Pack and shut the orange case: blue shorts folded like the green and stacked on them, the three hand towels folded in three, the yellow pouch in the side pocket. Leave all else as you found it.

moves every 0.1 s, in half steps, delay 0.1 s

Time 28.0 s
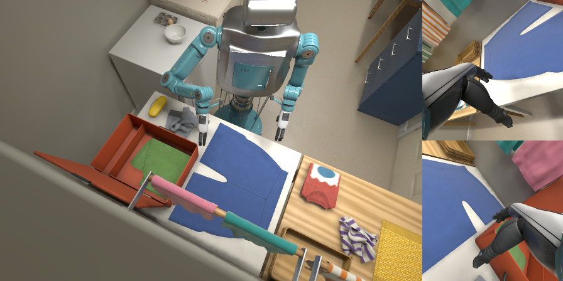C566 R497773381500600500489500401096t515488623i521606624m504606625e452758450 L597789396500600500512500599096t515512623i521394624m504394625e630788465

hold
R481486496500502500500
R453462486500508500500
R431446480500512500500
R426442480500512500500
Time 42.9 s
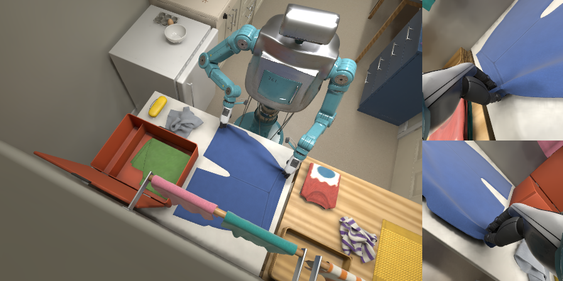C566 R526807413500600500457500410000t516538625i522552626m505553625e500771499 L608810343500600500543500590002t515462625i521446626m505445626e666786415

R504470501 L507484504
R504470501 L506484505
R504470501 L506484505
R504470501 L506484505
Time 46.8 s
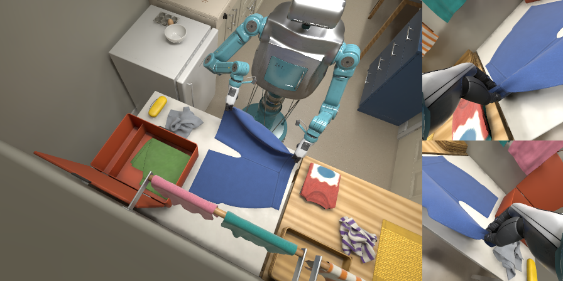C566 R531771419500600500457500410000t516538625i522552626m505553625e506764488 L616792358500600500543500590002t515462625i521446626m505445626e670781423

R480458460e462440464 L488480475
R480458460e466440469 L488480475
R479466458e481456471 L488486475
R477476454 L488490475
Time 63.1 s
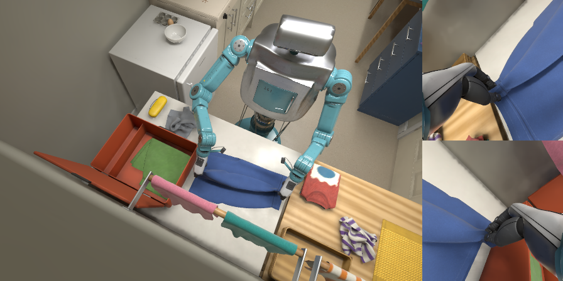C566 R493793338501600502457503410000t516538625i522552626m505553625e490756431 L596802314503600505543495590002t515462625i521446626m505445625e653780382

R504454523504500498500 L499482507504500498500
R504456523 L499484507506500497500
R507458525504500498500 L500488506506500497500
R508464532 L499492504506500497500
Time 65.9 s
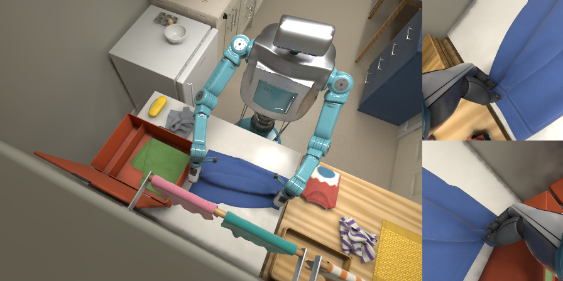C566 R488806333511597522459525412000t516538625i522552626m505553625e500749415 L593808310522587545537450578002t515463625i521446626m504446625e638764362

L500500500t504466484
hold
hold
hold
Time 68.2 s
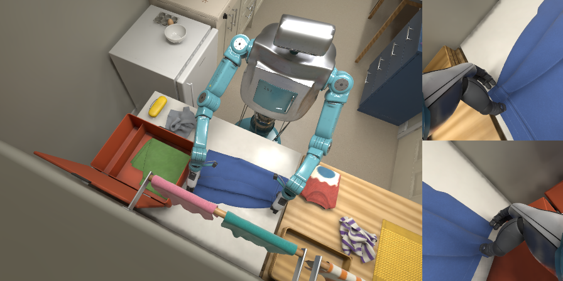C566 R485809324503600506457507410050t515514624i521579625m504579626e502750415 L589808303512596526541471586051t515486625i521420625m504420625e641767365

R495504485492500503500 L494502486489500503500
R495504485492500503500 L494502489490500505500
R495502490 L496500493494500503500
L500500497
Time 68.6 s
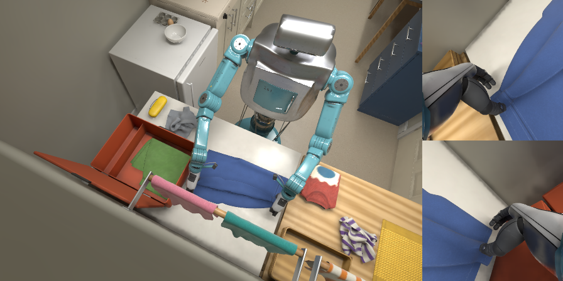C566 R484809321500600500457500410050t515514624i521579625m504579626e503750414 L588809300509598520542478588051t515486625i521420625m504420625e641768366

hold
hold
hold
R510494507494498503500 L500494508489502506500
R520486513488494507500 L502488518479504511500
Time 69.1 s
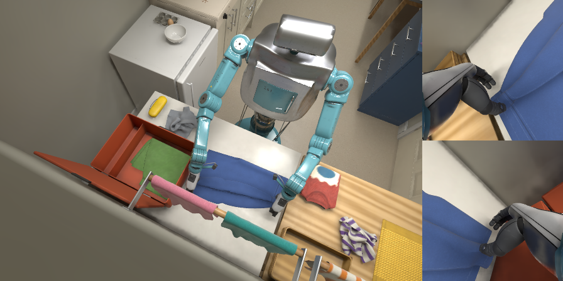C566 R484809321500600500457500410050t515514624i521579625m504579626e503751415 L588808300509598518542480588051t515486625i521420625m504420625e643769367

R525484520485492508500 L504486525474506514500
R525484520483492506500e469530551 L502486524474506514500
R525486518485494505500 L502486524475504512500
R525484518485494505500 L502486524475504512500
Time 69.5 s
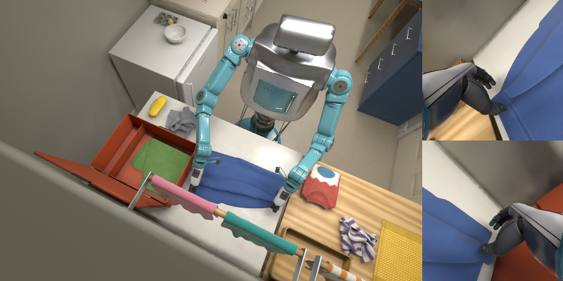C566 R488806324495599488462487408050t515514624i521579625m504579626e497758426 L588806304500600500546500589051t515486625i521420625m504420625e651776375

R525482518485492505500 L504486523474504514500
R526486519483492506500 L502490524475506515500
R528498520480492506500 L499498524476506514500
R531510526476492508500 L499508524476506514500
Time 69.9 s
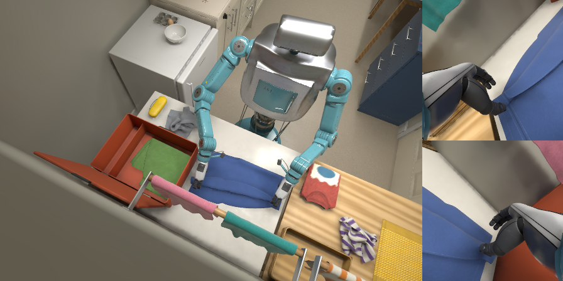C566 R494803327492597476468475409050t515514624i521579625m504579626e495763435 L588803308490598482548521585051t515486625i521420625m504420625e659781384

R531514529473490508500 L499514524475506515500
R532516530471490508500 L499516524475506515500
R532516530471490508500 L498516526475506515500
R529518527473490508500 L497516524476506514500
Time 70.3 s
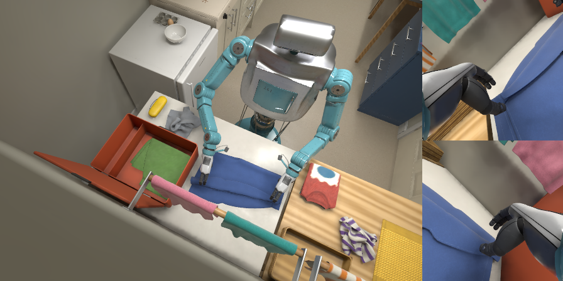C566 R500805333489590457476456414050t515514624i521579625m504579626e497772447 L587805312479591466549540577051t515486625i521420625m504420625e665784396

R520518513485494505500 L496518513485504510500
R508520500 L496520502
R500522492 L496520493
R500520492500500500500 L493518493
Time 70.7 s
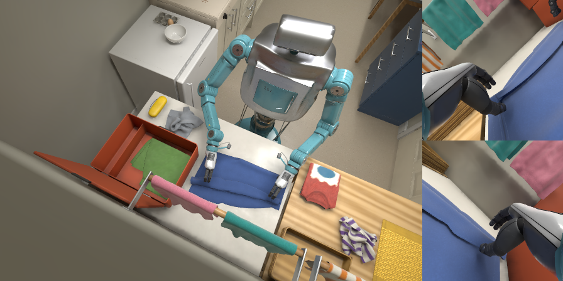C566 R503809334488585449480447417050t515514624i521579625m504579626e501776451 L586809314472587458548550572051t515486625i521420625m504420625e665785401

R498512487 L490510490
R498504482 L485504486
R496500477 L482502484
R496500477 L482502484
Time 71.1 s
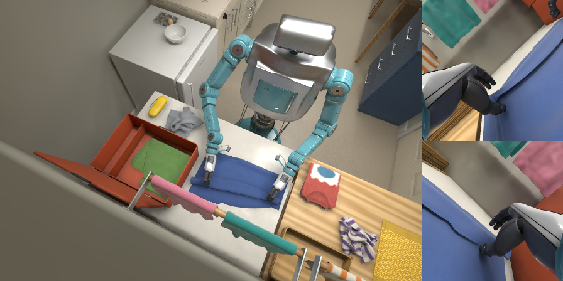C566 R503811331488585448480447417050t515514624i521579625m504579626e503776447 L584811312472587458548550572051t515486625i521420625m504420625e662785399

R495500479 L484500485
R495500479 L482500484
R496502477 L482500484
R496500477 L482500484
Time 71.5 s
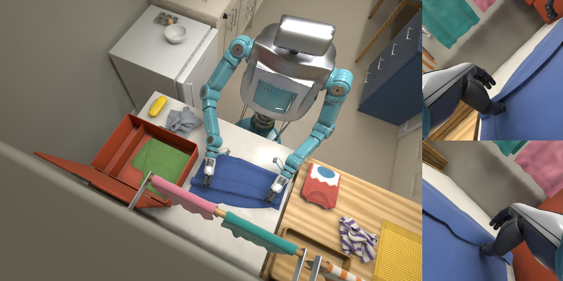C566 R502811327488585449480447417050t515514624i521579625m504579626e504774443 L580811309472587458548550572051t515486625i521420625m504420625e658785395

R497500480 L482502484
R498500479 L482502484
R501500479 L480500487
R504498479 L476498488
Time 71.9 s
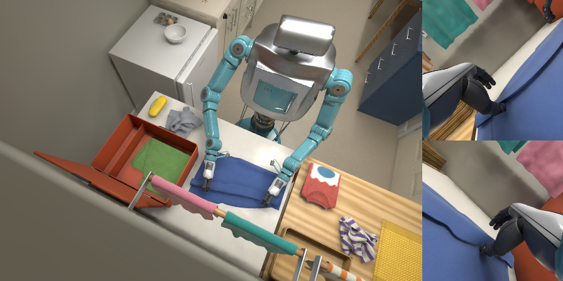C566 R502811322488585449480447417050t515514624i521579625m504579626e505773438 L577811305472587458548550572051t515486625i521420625m504420625e654785393

R505498477 L474498490e481494482
R505500477 L474498490e485492481
R508498477 L476498488e485492481
R508496477 L474500490e482494481
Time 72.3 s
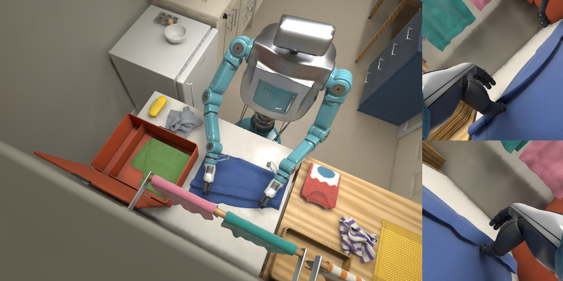C566 R503811317488585449480447417050t515514624i521579625m504579626e507772433 L571811303473587458548550572051t515486625i521420625m504420625e650783389

R506498479 L476500488
R505498477 L476498488
R504498479 L477498484
R502496477 L477496478
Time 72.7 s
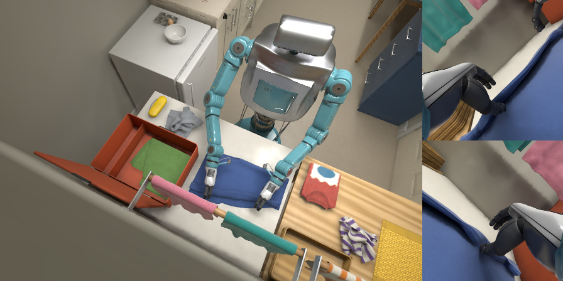C566 R504810313488585449480447417050t515514624i521579625m504579626e510770429 L566810300472587458548550572051t515486625i521420625m504420625e645782386

R499498477 L476498472
R501498479 L476498472
R501496479 L478496474
R501496479 L478496474
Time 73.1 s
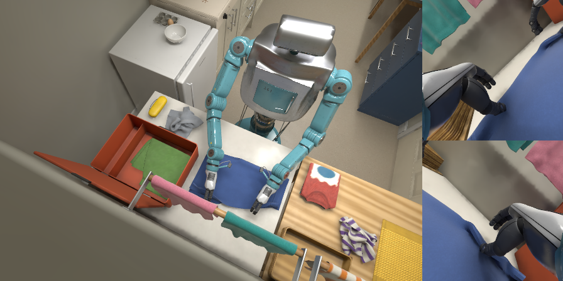C566 R504810308488585449480447417050t515514624i521579625m504579626e512767424 L561810295472587458548550572051t515486625i521420625m504420625e639779381

R499496477 L477498475
R501498479 L477498475
R501496479 L478496474
R501498482 L479496475
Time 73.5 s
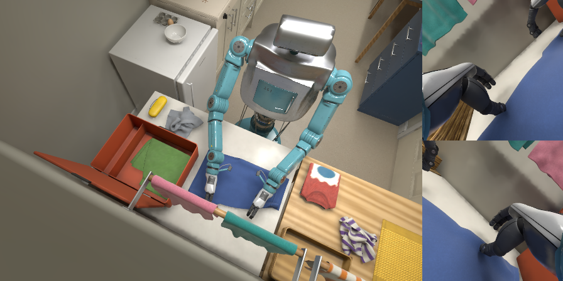C566 R504809304488585449480447417050t515514624i521579625m504579626e515764418 L557810290473587458548550572051t515486625i521420625m504420625e633775377

R498498487 L487498485
hold
L500500500
hold
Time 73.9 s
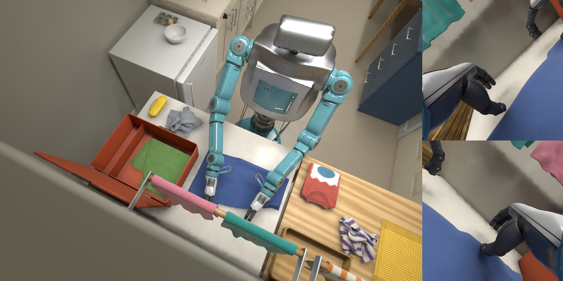C566 R504809302488585449480447417050t515514624i521579625m504579626e516762416 L554809287473587458548550572051t515486625i521420625m504420625e631774375

R500500500
R496484507503500500500t500495500i500505500m500505499 L507488501503504497500t500502499i500498500m500498500
R492456523508500497500t500490500i500510500m500510499e437494529 L520466508510512493500
R490438537514500497500m500509500 L532450513514518488500
R492434544517500497500m500506500 L535446519515520487500t500501500
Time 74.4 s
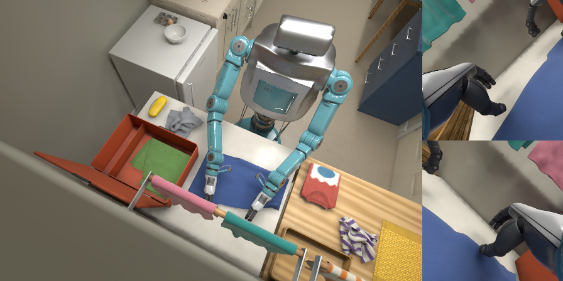C566 R503803305488587452480450416063t515508624i521586625m504586625e506761421 L557805288474589463553545572054t515488624i521419625m504419625e639772370

R493434546517500497500 L535446519517520488500
R490430543515500495500 L533446517517520488500
R485436549515498495500 L533456517514524488500
R478444559514494497500 L536478517510530490500
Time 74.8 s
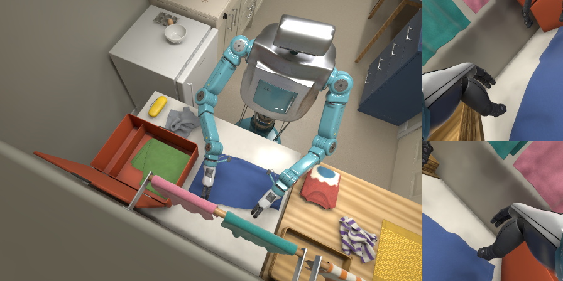C566 R501789314490592461478460411070t515504624i521589625m504589625e495757427 L564794292477594476566533567055t515488624i521419625m504418625e650766363

R474452566513492498500 L539498514507534490500
R471454569510492498500e441468549 L539502514504534490500
R471454569510494498500 L539504514503534491500
R470452570511494497500 L539502514504534493500
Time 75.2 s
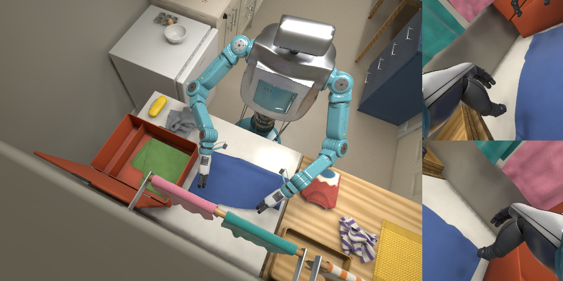C566 R496779328493595468483468407070t515504624i521589625m504589625e483751437 L572793296480597484582525551055t515488624i521419625m504418625e659761359

R471452569511494497500 L537502513505536491500
R470452568510492498500 L537502513505536491500
R470454568510492498500 L536504514503534491500
R471454569510494498500 L539504514503534491500
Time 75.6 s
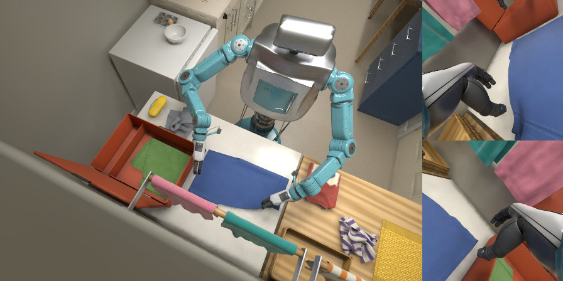C566 R490770343495597475487475404070t515504624i521589625m504589625e474744448 L580794299483598492594519529055t515488624i521419625m504418625e663756357

R471452569511494497500 L537504516504534490500
R470452568511494497500 L537502513505534491500
R470452568510494498500 L536502514505534491500
R471454569510492498500 L536502514504534493500
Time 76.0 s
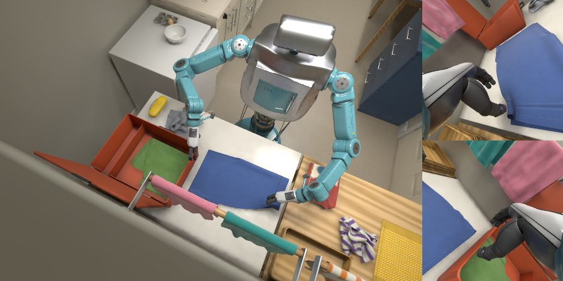C566 R485761357498598482491482402070t515504624i521589625m504589625e469736459 L588795302487599498599513506055t515488624i521419625m504418625e664753355

R467462568510492498500 L532506516503532491500
R458474568510492498500 L523512516500528492500
R453484568511492500500 L518518516500526492500
R451486567511490500500 L515518516498524493500
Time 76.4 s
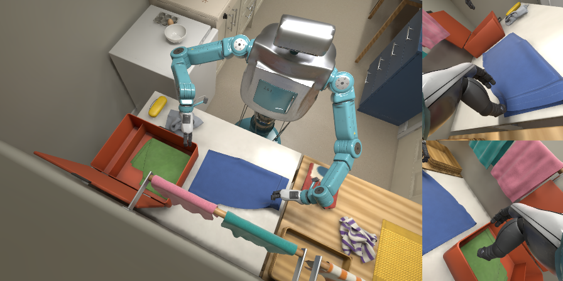C566 R477754372499599488497488401070t515504624i521589625m504589625e466729471 L594796306493600501598507484055t515488624i521419625m504418625e664752354

R451486567511490500500 L513518515498524493500
R453488568511490500500 L516518515500524494500
R453488568511490500500 L515518516500524494500
R451488567510490498500 L515518516498524493500
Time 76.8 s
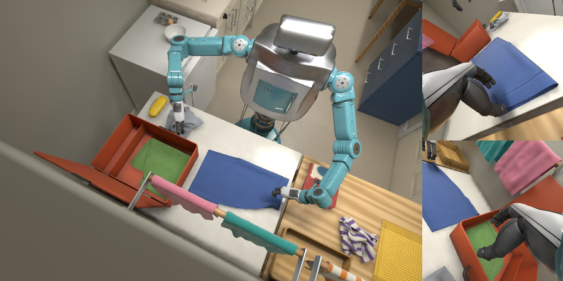C566 R467751386500600496504496400070t515504624i521589625m504589625e466721483 L597800309497600501594503467055t515488624i521419625m504418625e663752354

R462490552507492498500 L510514512500520494500
R481496526 L506506505500510497500
R495500506501500501500
R501500499
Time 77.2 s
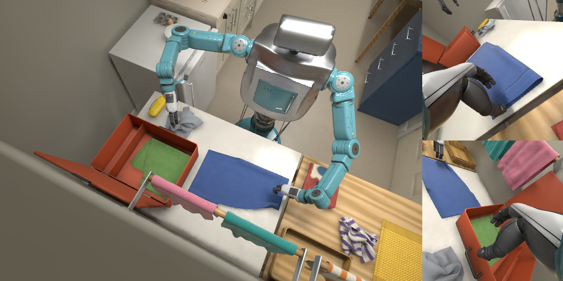C566 R461750395500600500508500400070t515504624i521589625m504589625e467718488 L599802311500600500590500457055t515488624i521419625m504418625e662752353

hold
L500502500t500497500i500503500m500502500
L500510500t500494500i500505500m500505500
L503520500
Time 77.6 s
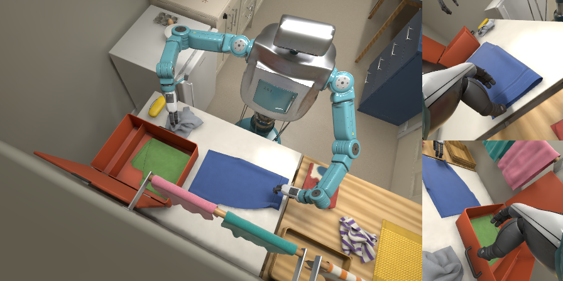C566 R461750395500600500508500400070t515504624i521589625m504589625e467718488 L599803311500600500590500457053t515487624i521420625m504419625e662752353

L503524500t500496500i500504500m500504500
L501524501t500494500i500504500
L501524501t500499500i500501500
L501524501t500494500i500504500m500502500
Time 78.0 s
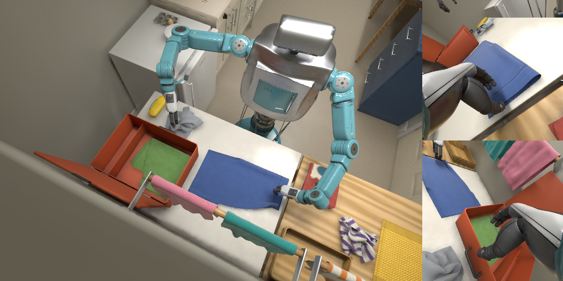C566 R461750395500600500508500400070t515504624i521589625m504589625e467718488 L600808311500600500590500457041t515481624i521425625m504424625e661753354

L500524500t500501500i500499500m500501500
L500524500
L501520501
L501516501
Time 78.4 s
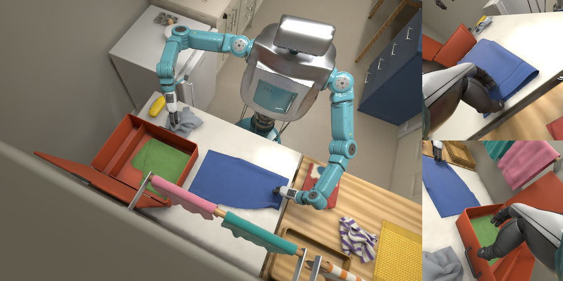C566 R461750395500600500508500400070t515504624i521589625m504589625e467718488 L600812311500600500590500457040t515481624i521425625m504425625e659755355

L500514500
L500512500
L500512500
L500512500
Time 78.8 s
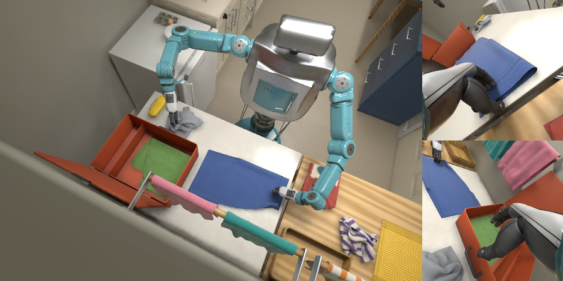C566 R461750395500600500508500400070t515504624i521589625m504589625e467718488 L600815311500600500590500457041t515481624i521425625m504425625e658755355

L500510500
Lm500499501
hold
Li500499501m500498501
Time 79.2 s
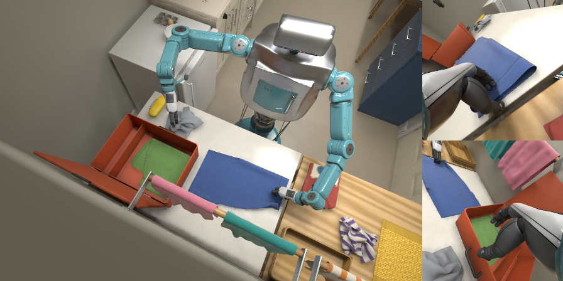C566 R461750395500600500508500400070t515504624i521589625m504589625e467718488 L600816311500600500590501457040t515481624i521425625m504426625e658756355

hold
Lt500496501i500504501m500504501
Lt500496500i500505500
Lt500495500i500506500
Lt500494500i500507500m500505500
Lm500505500
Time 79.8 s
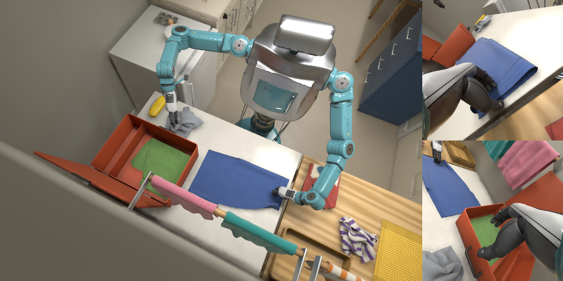C566 R461750395500600500508500400070t515504624i521589625m504589625e467718488 L599816312499600500590501457031t515476624i521430626m504430625e658756355

Lt500496500i500507500m500505500
Lt500495500i500508499m500505500
Lt500495500i500508499m500505500
Lt500495500i500508499m500505500
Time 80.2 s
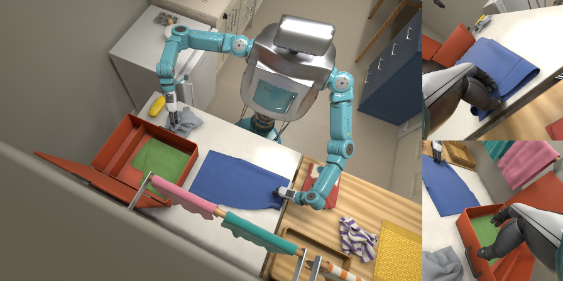C566 R461750395500600500508500400070t515504624i521589625m504589625e467718488 L599816311499600500590501457020t515471625i521436626m504436625e658756355

Lt500495500i500507500m500505500
Lt500495499i500506499m500505500
Lt500494499i500507499m500505500
Lt500494500i500502499m500505500
